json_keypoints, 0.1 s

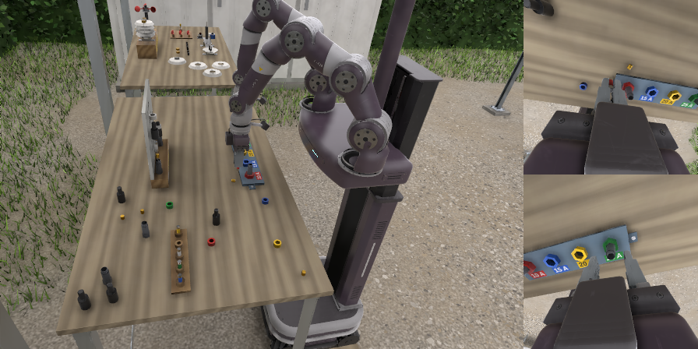R 316 -353 91, 0 0 -100, -8 -100 0, 47. L 376 -47 127, 1 1 -100, 0 -100 -1, 9. Base. Camera 563 939 815, -22 -78 -59, -97 21 8
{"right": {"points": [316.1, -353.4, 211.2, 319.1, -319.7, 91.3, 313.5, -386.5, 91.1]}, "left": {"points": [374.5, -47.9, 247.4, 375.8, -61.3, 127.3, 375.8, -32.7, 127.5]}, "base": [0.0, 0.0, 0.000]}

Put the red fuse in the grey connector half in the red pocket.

{"right": {"points": [316.1, -353.4, 211.2, 319.2, -319.6, 91.3, 313.6, -386.4, 91.1]}, "left": {"points": [341.9, -84.6, 243.6, 342.5, -94.8, 123.6, 342.5, -74.3, 123.6]}, "base": [-0.1, 0.1, 0.000]}
